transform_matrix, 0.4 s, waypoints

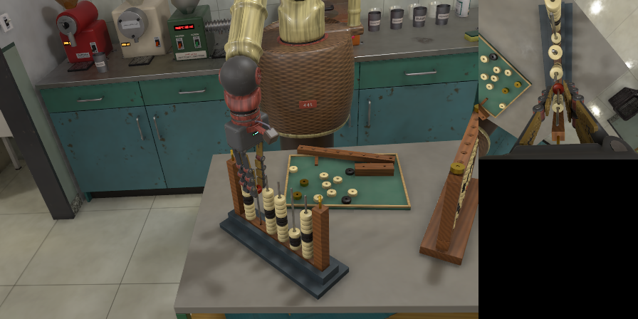R 733 -164 177, -1 1 -100, 70 -72 -2, 24. Base. Camera 1549 -79 781, -83 -12 -54, -6 99 -12
matrix: 0.716 0.698 -0.015 0.733 0.698 -0.716 0.008 -0.164 -0.005 -0.016 -1.000 0.177; gripper: 0.024
base: 0.000 0.000 0.000

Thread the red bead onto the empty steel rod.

matrix: 0.716 0.698 -0.006 0.731 0.698 -0.716 0.010 -0.163 0.003 -0.011 -1.000 0.117; gripper: 0.035
